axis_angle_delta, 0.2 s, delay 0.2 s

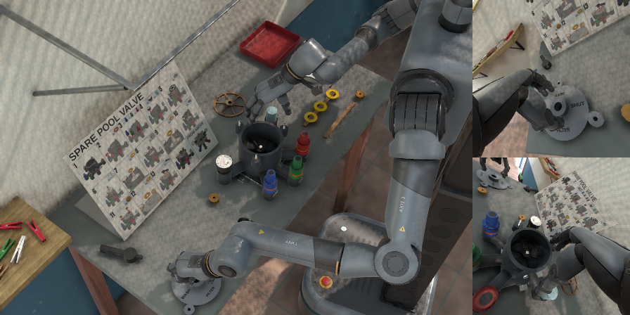R 435 28 153, 2 -1 -100, 81 58 1, 94, tips 17 -11 123, 29 104 124, 6 96 126, -13 40 66. L 452 513 49, 0 -1 -100, -100 -9 0, 62, tips 17 -8 123, 27 -86 125, 6 -86 125, -13 -40 67. Camera 127 1063 1407, 22 -55 -80, -93 -37 0

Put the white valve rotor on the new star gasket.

right position: -0.1 -1.1 0.2; rotation: 0.00 0.00 -1.00 3.0; gripper: 9.2; thumb: 0.0 0.3 0.0; index: -0.1 -0.8 0.0; middle: 0.0 0.1 -0.1; ring: 0.0 0.0 0.0
left position: 0.0 0.0 0.0; gripper: 6.2; thumb: 0.0 0.0 0.1; index: 0.0 0.0 0.0; middle: 0.0 0.0 0.0; ring: 0.0 0.0 0.0
